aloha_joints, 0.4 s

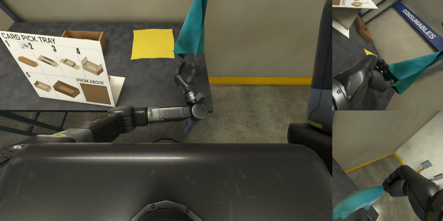R joints 127 -1 -119 57 91 -114 107, 549 -124 412, -2 -23 -97, 33 -92 21, 0, tips 14 43 124, 23 51 126, 3 48 126, -13 47 122, -28 49 109. L joints 38 -6 -87 83 118 103 3, 457 -99 163, 92 -34 17, -35 -94 0, 27, tips 15 -26 125, 21 -68 125, 4 -68 125, -13 -68 121, -27 -70 109. Torso joints 327. Base. Head 0 66. Camera 60 -1 574, 39 0 -92, 0 -100 0
[0.663, -0.100, -1.512, 1.441, 2.063, 1.802, 0.061, 0.28, 0.015, -0.026, 0.125, 0.021, -0.068, 0.125, 0.004, -0.068, 0.125, -0.013, -0.068, 0.121, -0.027, -0.070, 0.109, 2.216, -0.012, -2.076, 0.989, 1.587, -1.992, 1.864, 0.00, 0.014, 0.043, 0.124, 0.023, 0.051, 0.126, 0.003, 0.048, 0.126, -0.013, 0.047, 0.122, -0.028, 0.049, 0.109, 0.327, 0.000, 0.000, 0.000, 0.001, 1.152]

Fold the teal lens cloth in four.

[0.663, -0.100, -1.512, 1.441, 2.063, 1.802, 0.061, 0.28, 0.015, -0.026, 0.125, 0.021, -0.068, 0.125, 0.004, -0.068, 0.125, -0.013, -0.068, 0.121, -0.027, -0.070, 0.109, 2.216, -0.013, -2.076, 0.988, 1.588, -1.992, 1.864, 0.00, 0.016, 0.060, 0.117, 0.020, 0.036, 0.120, 0.004, 0.041, 0.122, -0.013, 0.047, 0.122, -0.028, 0.049, 0.109, 0.327, 0.000, 0.000, 0.000, 0.001, 1.151]
